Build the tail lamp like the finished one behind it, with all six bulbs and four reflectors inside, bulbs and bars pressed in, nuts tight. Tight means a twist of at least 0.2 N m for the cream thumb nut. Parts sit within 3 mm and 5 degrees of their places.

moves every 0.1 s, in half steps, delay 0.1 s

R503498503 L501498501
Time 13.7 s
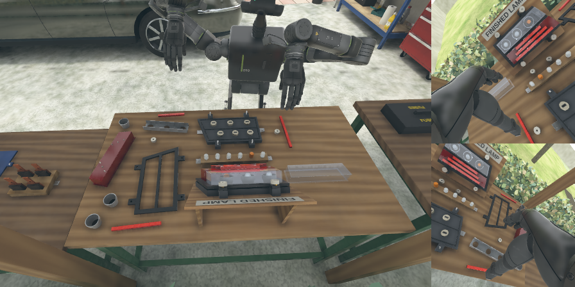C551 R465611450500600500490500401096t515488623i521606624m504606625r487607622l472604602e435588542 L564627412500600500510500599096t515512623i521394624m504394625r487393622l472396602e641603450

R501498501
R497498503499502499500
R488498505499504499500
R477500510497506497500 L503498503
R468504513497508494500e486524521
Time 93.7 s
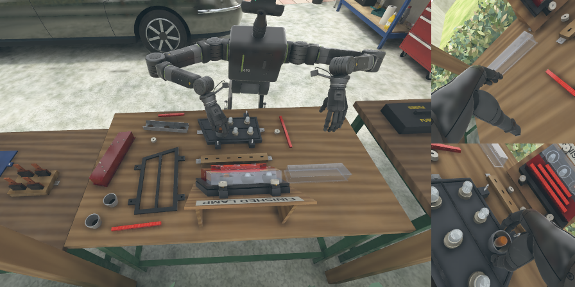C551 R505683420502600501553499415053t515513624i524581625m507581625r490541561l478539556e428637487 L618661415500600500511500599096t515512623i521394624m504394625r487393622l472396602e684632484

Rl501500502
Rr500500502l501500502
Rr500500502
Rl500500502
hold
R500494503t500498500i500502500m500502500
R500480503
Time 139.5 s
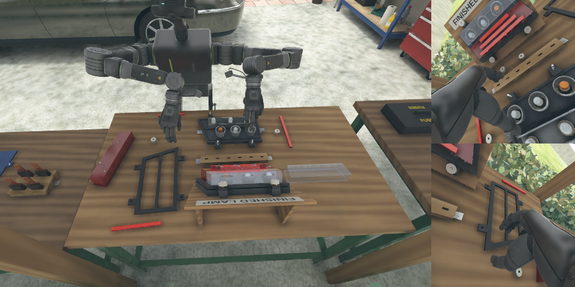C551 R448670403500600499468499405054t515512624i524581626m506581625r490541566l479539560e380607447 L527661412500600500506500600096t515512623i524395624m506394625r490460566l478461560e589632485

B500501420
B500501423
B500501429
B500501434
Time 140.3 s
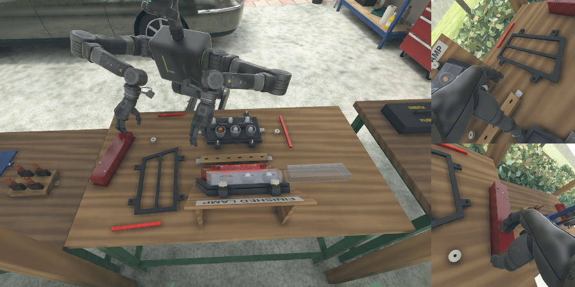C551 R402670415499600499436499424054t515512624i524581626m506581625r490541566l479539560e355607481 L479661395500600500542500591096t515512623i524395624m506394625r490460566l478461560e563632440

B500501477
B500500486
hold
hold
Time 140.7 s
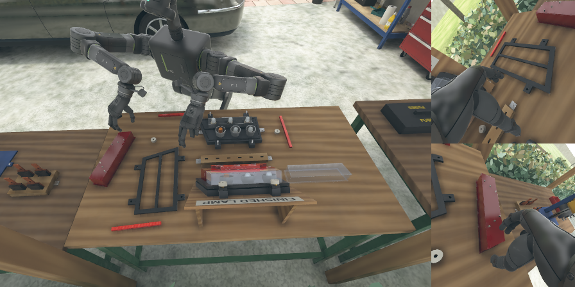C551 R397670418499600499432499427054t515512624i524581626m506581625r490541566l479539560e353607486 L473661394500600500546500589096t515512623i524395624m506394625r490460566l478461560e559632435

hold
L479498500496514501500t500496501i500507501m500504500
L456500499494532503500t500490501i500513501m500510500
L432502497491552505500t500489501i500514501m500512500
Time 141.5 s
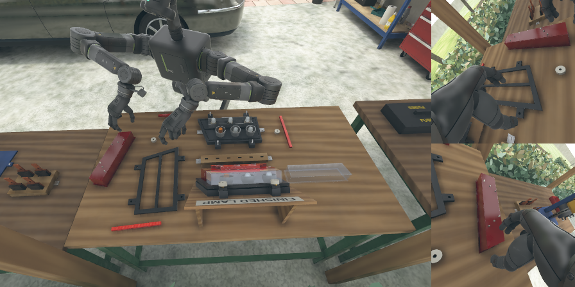C551 R397670418499600499432499427054t515512624i524581626m506581625r490541566l479539560e353607486 L452663392491599495586511550074t515498624i524410626m506408625r490460566l478461560e551633428

L401510493494574517500t500498500i500501500m500502500r500500499l501500500e434514454
L393512489496574517500e415518448
L386514488498570515500r500500501
L379516489498560513500
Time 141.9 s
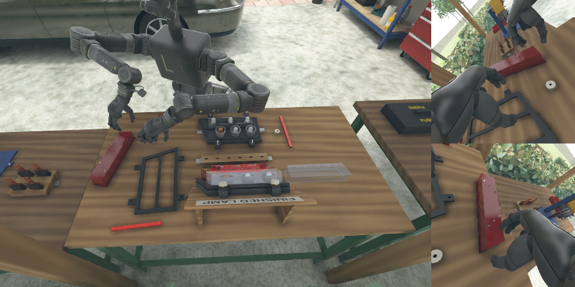C551 R397670418499600499432499427054t515512624i524581626m506581625r490541566l479539560e353607486 L431666390479598501598521502069t515495624i524411626m506411625r490460566l479461559e534637418

L377518490498546510500
L377518490498526507500
L376520491e379508480
L384518492
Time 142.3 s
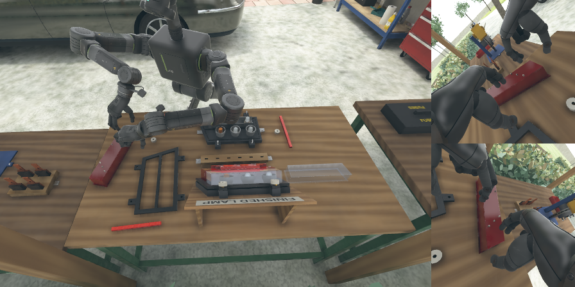C551 R396670418499600499432499427054t515512624i524581626m506581625r490541566l479539560e353607486 L406670388475597506595526481070t515496624i524411626m506411625r490460566l479461560e509642411

L394518491
L414518492
L436518496
L466510498
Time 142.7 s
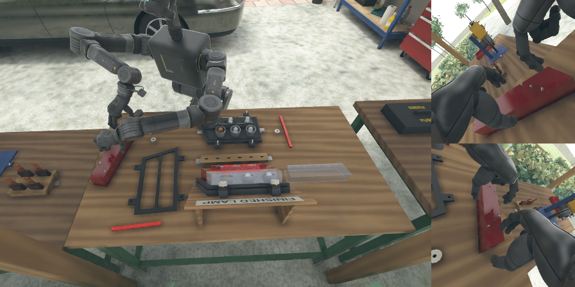C551 R396670418499600499432499427054t515512624i524581626m506581625r490541566l479539560e353607486 L387674387475597506595526481070t515496624i524411626m506411625r490460566l479461560e490643412

hold
hold
hold
hold
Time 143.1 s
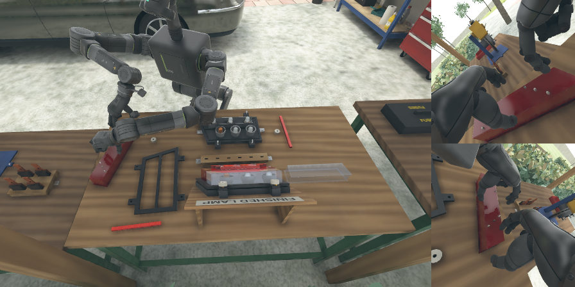C551 R397670418499600499432499427054t515512624i524581626m506581625r490541566l479539560e353607486 L386675387475597505595526482070t515496624i524411626m506411625r490460566l479461560e489643412

L501514501500502500500
L503528500
L503536500
L501530499
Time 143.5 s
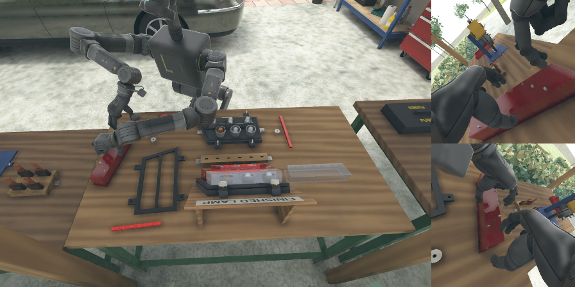C551 R396670418499600499432499427054t515512624i524581626m506581625r490541566l479539560e353607486 L386680386475597505595526481070t515496624i524411626m506411625r490460566l479461560e489646412

L501530501e499512501
L500526503
L501516504
hold
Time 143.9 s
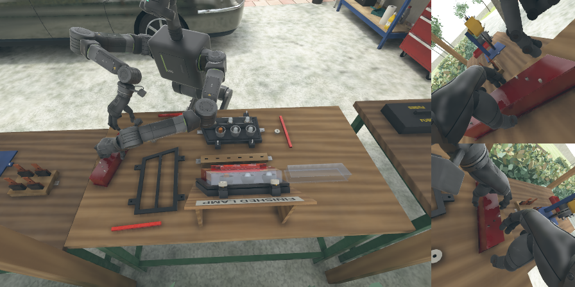C551 R396670418499600499432499427054t515512624i524581626m506581625r490541566l479539560e353607486 L386685386475597505595526481070t515496624i524411626m506411625r490460566l479461560e489648412

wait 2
Lt500494500i500505500m500506500
Lt500488500i500510500m500511500
Lt500488500i500511500m500512500
Lt500499500i500499500m500499500
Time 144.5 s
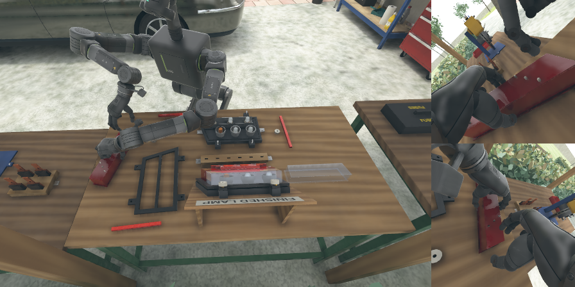C551 R396670418499600499432499427054t515512624i524581626m506581625r490541566l479539560e353607486 L386685386475597505595526481057t515489624i524417626m506417625r490460566l479461560e489648412

Lt500494500i499499500m500500499r500500498l500500499
Lt501487499i499502500m500503499r500500497l500500497
Lt501485499i499506500m500507499
Lt501484498i500510499m500511498r500500497l501500497
L501494501i500511499r500500497l501499497
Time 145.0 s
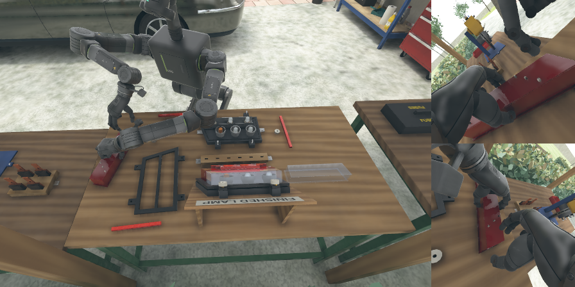C551 R396670418499600499432499427054t515512624i524581626m506581625r490541566l479539560e353607486 L386685386475597505595526481055t516486625i523416626m506417625r490460563l479461557e489648412

L501488501t500484498m500511498
L504484510t500483497r500500497l500500498
L511484530i499508499r500500497l500500498
L523484555
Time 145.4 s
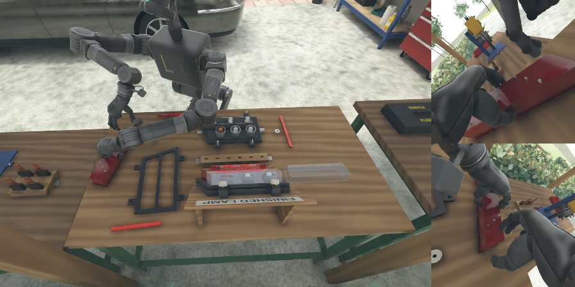C551 R396670418499600499432499427054t515512624i524581626m506581625r490541566l479539560e353607486 L387684387475597505595526481054t515487624i524419625m506419625r490460560l479460554e491648412

L535478577e565484495
L541470593t501481498m500508499r500499498l500499498e570474496
L546466604e572470499
L543468601499492499500e568456503
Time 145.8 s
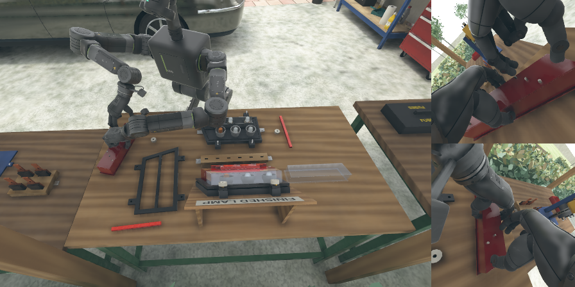C551 R397670418499600499432499426053t515512624i523579626m506581625r490541566l479539560e353607486 L394680402475597505595526481054t515487624i523419625m506419625r491460558l479460552e505643411

L534466599499480501500r499499499l500499499e556438505
R500498503500500500500i503520500m501503500 L500498503500500500500e497502500
Ri504530500 L489502488497512503500e485522498
Ri504530499m502505500 L492504485488514505500t501482497r500498500
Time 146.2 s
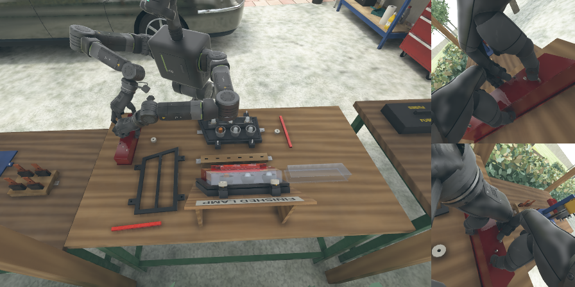C551 R399668421497600493433493426050t515512624i523573626m506580625r490541566l479539560e353606487 L398679407479597511597522492054t515487625i522419625m506419625r490459556l478458551e507641411

R499500496i503516498m500501500
hold
hold
R494494503m500499500
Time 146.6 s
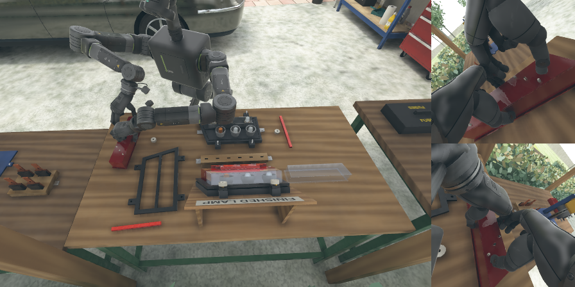C551 R399669421498600496433496426056t515512624i524583625m506582625r490541566l479539560e353606486 L398680406478597508597523490054t515487624i522418625m506419625r490457556l478458551e508641411

R491490505
R491480517i502510499
R487470528i501509499
R487458542i501507500
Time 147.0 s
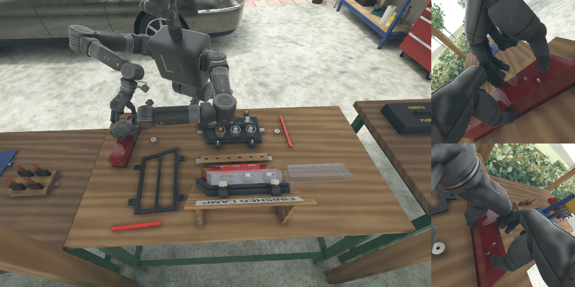C551 R398667423498600497433497426058t515512624i525587624m506581625r490541566l479539560e351604489 L398679406477597508597523489054t515487624i523418625m506419625r490457556l478458551e508641411

R483452553500500500500i500502500 L500498503496500501500
R462458559500498500500i499492501 L502488511496484501500t502482497m500509498r500500499
R430472563i498490501e441494578 L506476524496464501500
R412480564501496499500i498491501e429506594 L508462536497452503500
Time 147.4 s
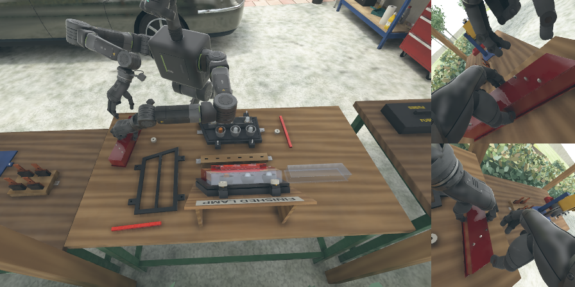C551 R392659433498600497433497425058t515512624i525588625m506581625r490541566l479539560e343601500 L398678408477597504597524495054t516487624i523418625m507419625r490457556l478458551e511637411

R411480562501496499500e433514599 L508454539499448501500e513462505
R409476561501496499500e439522602 L508448539499444501500e499480501
R404474563503496500500e442528615 L510444537499436501500
R398468569503494500500e447536626 L510438537500434503500
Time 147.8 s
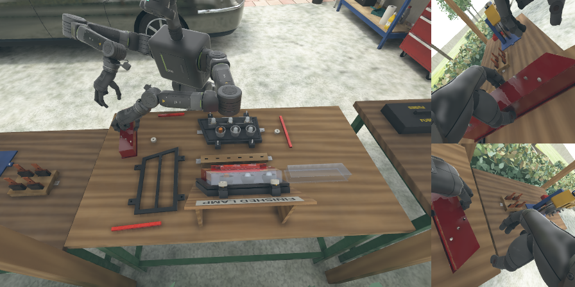C551 R374655445499600498435498424055t515512624i523581625m506581625r490541566l479539560e330605522 L400670415476597493592524529054t516487624i523418625m507419625r490457556l478458550e512630412

R395468574503494500500e457544628 L510446537500434503500
R393466573503494500500e469548623 L507460529499444501500
R395468571503494500500e479552619 L505478517499466501500t502482498i499509500
R398468569503494500500
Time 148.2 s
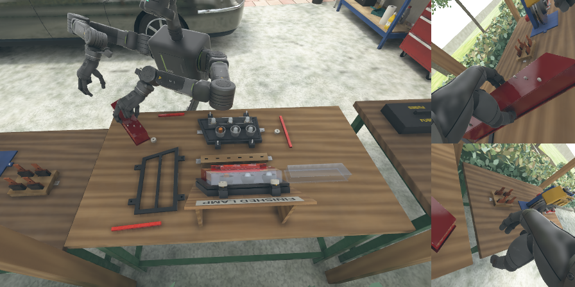C551 R353649460500600500439500421055t515512624i523581625m506581625r490541566l479539560e323614547 L402661421479596483573527563054t517487624i523418625m507419625r490457556l478458550e503623413

R405470565503494500500
R415474558
R428484549501496501500
R449490536501496501500
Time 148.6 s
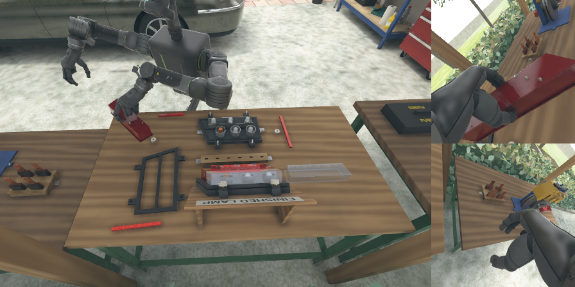C551 R334644472501600501441501419055t515512624i523581625m506581625r490541566l479539560e323625563 L402660421479596483571527565054t517488624i523419626m507419625r490457556l478458550e503623413

R476494519
hold
hold
R504498499500500500500
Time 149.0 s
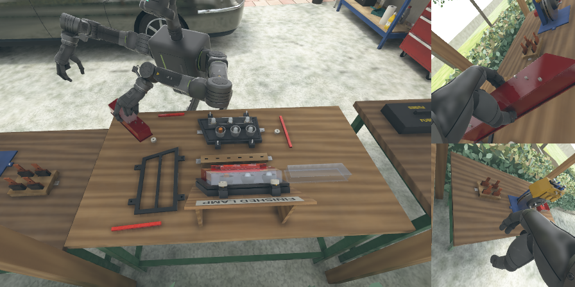C551 R329643476500600501443501418055t515512624i523581625m506581625r490541566l479539560e324626565 L402660421480596483571527565054t517488624i523419626m507419625r490457556l478458550e503623413

hold
hold
hold
R506496500 L506498500501500499500
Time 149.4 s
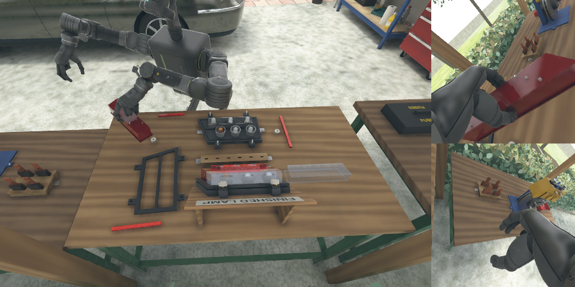C551 R329644476501600501443501418055t515512624i523581625m506581625r490541566l479539560e324626565 L402660421480596483571527565054t517488624i523419626m507419625r490457556l478458550e503623413

hold
hold
hold
hold
B498503500
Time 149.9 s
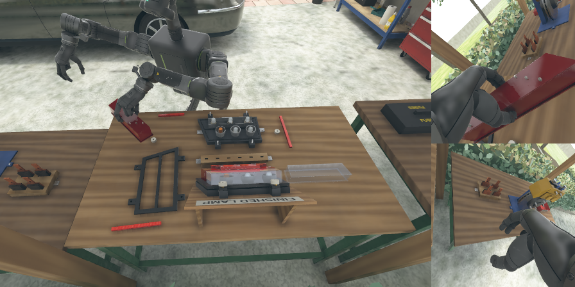C551 R329643476501600501443501418055t515512624i523581625m506581625r490541566l479539560e324626565 L402661421480597484572526565054t517488624i523419626m507419625r490457556l478458550e503623413

B495509500
B490518500
B485527500
B480535499
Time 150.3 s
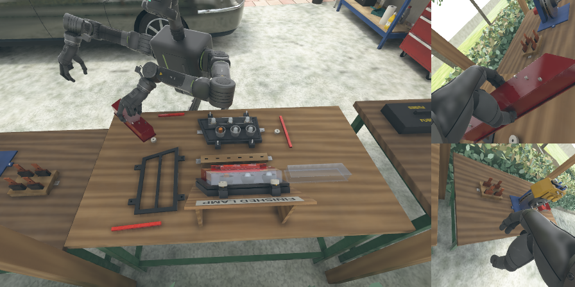C551 R336644476501600501443502418055t515512624i523581625m506581625r490541566l479539560e331626565 L409661421481597484572525565054t517488624i523419626m507419625r490457556l478458550e511623413

B476541499
B472547499
B469552500
Lt500482498i498509499m500508499 B467557499
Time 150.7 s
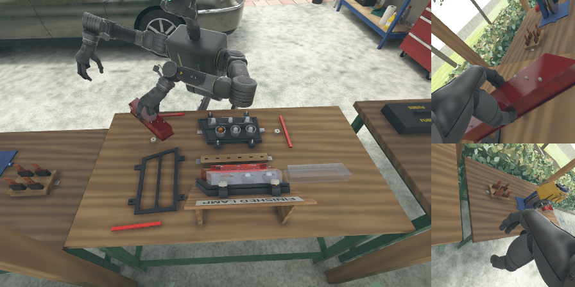C551 R358643478501600501443501418055t515512624i523581625m506581625r490541566l479539560e353626567 L431661423480597484572526565054t517488624i523419626m507419625r490457556l478458550e532623414

B465560499
B464563499
B464563500
B464562499
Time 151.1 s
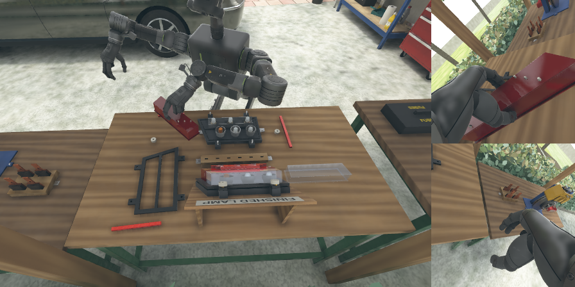C551 R388643479501600501442501418055t515512624i523581625m506581625r490541566l479539560e382626569 L461660424480597484572526565054t517488625i522419625m507419625r490457556l478458550e561623415

L499498501 B464562499
B466559499
B468556499
B470551499
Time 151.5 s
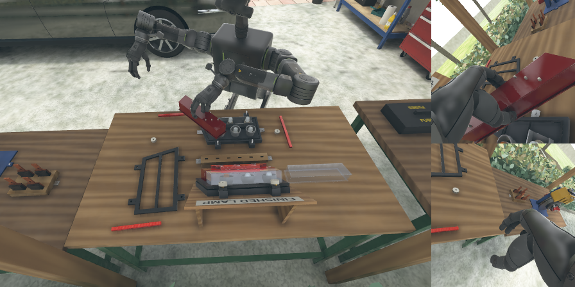C551 R417643481501600501442501418055t515512624i523581625m506581625r490541566l479539560e411626571 L489660426480597484572526564054t517488625i522419625m507419625r490457556l478458550e589623417

B473546499
B477539500
B481532500
Lt499481497i500508499 B486525500
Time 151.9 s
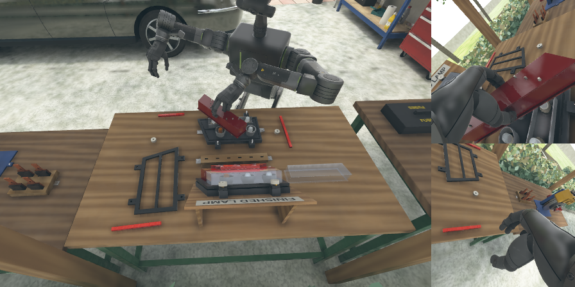C551 R437643482500600501442501419055t515512624i523581625m506581625r490541566l479539560e431626572 L509661427480597484572526564054t517488625i522419625m507419625r490457556l478458550e609623418

R499500501 B491516500
B495508500
hold
hold
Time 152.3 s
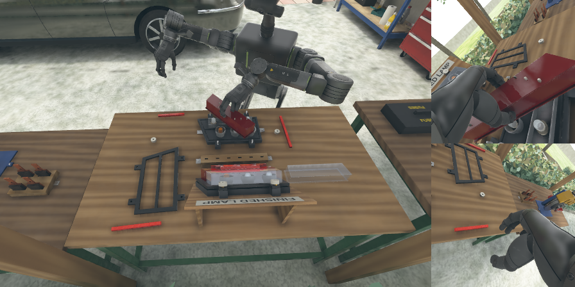C551 R442643482500600501442501419055t515512624i523581625m506581625r490541566l479539560e436626572 L514661427480597484572526564054t516488624i522419625m507419625r490457556l478458550e614623418

hold
hold
hold
L508500512500476500500t502481497
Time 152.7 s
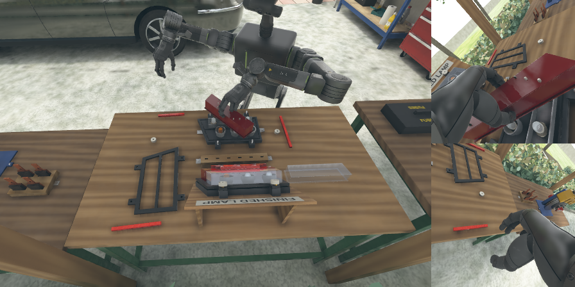C551 R441644483501600501442501419055t515512624i523581625m506581625r490541566l479539560e436626572 L513661427480597484572526564054t516488624i522419625m507419625r490457556l478458550e614623418

L509504524501450499500
L506508533500436497500
L506508533502434496500e397472521
L508510530502434496500e402452532
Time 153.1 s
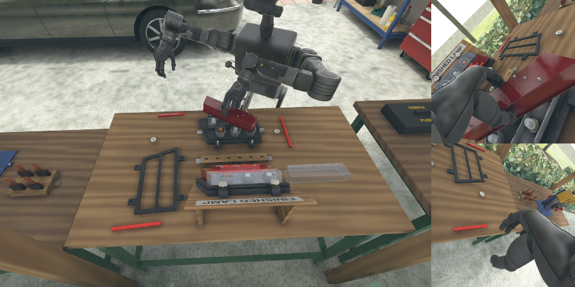C551 R441644483501600501442501419055t515512624i523581625m506581625r490541566l479539560e436626572 L515663432489597479544524587054t517487624i522419625m507419625r490457556l478458550e598619420

L510512529503434497500e410432544
L509514524501436499500e415434553
L508512520501442499500e427448550
L506508513501462499500e455470533
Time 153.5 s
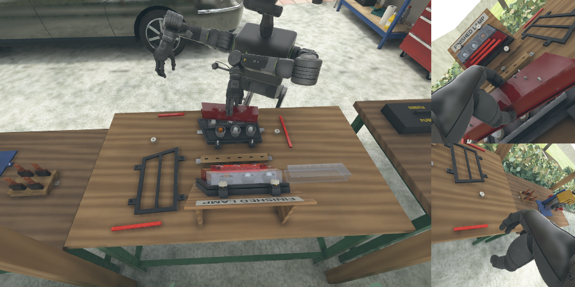C551 R441643483501600501442501419055t515512624i523581625m506581625r490541566l479539560e436626572 L516666437499598478504522597054t517487624i522419625m507419625r490457556l478458550e582607429

Le481488515
hold
hold
hold
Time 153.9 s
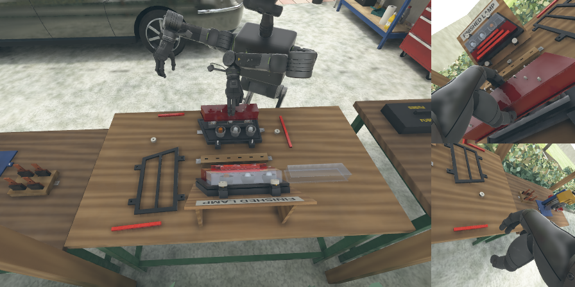C551 R441643482501600501442501419055t515512624i523581625m506581625r490541566l479539560e436626572 L517666437501598479497521598054t517487624i522419625m507419625r490457556l478458550e580605431

hold
hold
L500498500
hold
